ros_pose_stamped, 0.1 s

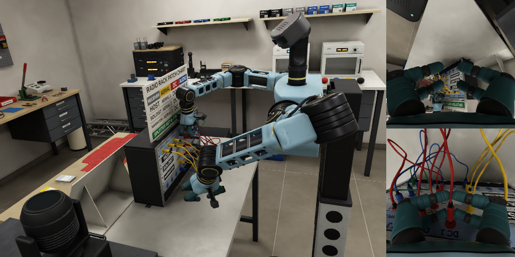R 529 -75 1038, 4 -12 -99, -2 99 -12, 0, tips 19 -7 109, 19 9 109, -19 12 108, -19 -12 108. L 315 364 1045, 34 -43 -84, 79 61 1, 21, tips 19 18 109, 19 -19 109, -19 -19 109, -19 19 109. Base. Camera 15 1094 1607, 36 -85 -38, -93 -36 -8
right_pose: {position: {x: 0.5287, y: -0.0754, z: 1.0378}, orientation: {x: -0.013, y: 0.998, z: -0.061, w: 0.021}}
right_gripper: {position: 0.0002}
right_thumb: {thumb_x: 0.0186, thumb_y: -0.0075, thumb_z: 0.1088}
right_index: {index_x: 0.0186, index_y: 0.0089, index_z: 0.1091}
right_middle: {middle_x: -0.0186, middle_y: 0.0117, middle_z: 0.1080}
right_ring: {ring_x: -0.0186, ring_y: -0.0117, ring_z: 0.1085}
left_pose: {position: {x: 0.3154, y: 0.3641, z: 1.0447}, orientation: {x: 0.422, y: 0.861, z: -0.123, w: 0.257}}
left_gripper: {position: 0.0208}
left_thumb: {thumb_x: 0.0186, thumb_y: 0.0184, thumb_z: 0.1091}
left_index: {index_x: 0.0186, index_y: -0.0186, index_z: 0.1089}
left_middle: {middle_x: -0.0186, middle_y: -0.0188, middle_z: 0.1089}
left_ring: {ring_x: -0.0186, ring_y: 0.0187, ring_z: 0.1087}
base: {forward: 0.0000, left: 0.0000, turn_left: 0.000}

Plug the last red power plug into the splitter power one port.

right_pose: {position: {x: 0.5326, y: -0.0755, z: 1.0379}, orientation: {x: -0.014, y: 0.998, z: -0.061, w: 0.026}}
right_gripper: {position: 0.0000}
right_thumb: {thumb_x: 0.0186, thumb_y: -0.0027, thumb_z: 0.1058}
right_index: {index_x: 0.0186, index_y: 0.0004, index_z: 0.1038}
right_middle: {middle_x: -0.0186, middle_y: 0.0057, middle_z: 0.1044}
right_ring: {ring_x: -0.0186, ring_y: -0.0053, ring_z: 0.1044}
left_pose: {position: {x: 0.3152, y: 0.3639, z: 1.0448}, orientation: {x: 0.422, y: 0.861, z: -0.122, w: 0.257}}
left_gripper: {position: 0.0205}
left_thumb: {thumb_x: 0.0186, thumb_y: 0.0182, thumb_z: 0.1090}
left_index: {index_x: 0.0186, index_y: -0.0186, index_z: 0.1088}
left_middle: {middle_x: -0.0186, middle_y: -0.0181, middle_z: 0.1087}
left_ring: {ring_x: -0.0186, ring_y: 0.0187, ring_z: 0.1086}
